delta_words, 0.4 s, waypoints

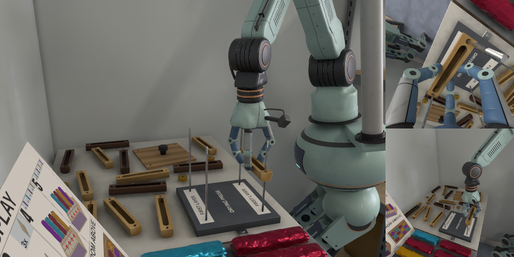R 138 324 756, 5 100 1, -96 5 -26, 33, tips 0 -25 147, 20 13 146, -20 13 146. Base. Camera 444, 0 31 95, 100 0 0

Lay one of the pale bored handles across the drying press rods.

R down 69 away 1 tipaway 0 close 15t500518492i494487496m506488496
